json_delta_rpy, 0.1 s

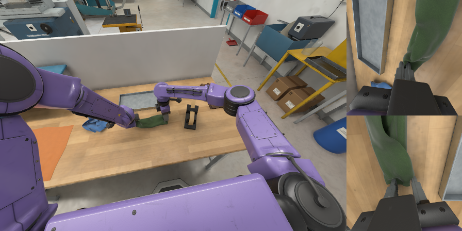R 539 -34 18, -8 -1 -100, 99 15 -8, 36. L 526 154 50, 50 4 -87, -86 -7 -50, 4. Base. Head -10 55. Camera 121 -13 624, 56 -10 -82, -17 -98 0

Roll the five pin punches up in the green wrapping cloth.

{"right": {"position": {"x": -0.2, "y": 0.0, "z": -0.6}, "rotation": {"roll": 0.0, "pitch": -0.2, "yaw": 0.0}}, "left": {"grip": 0.00}}
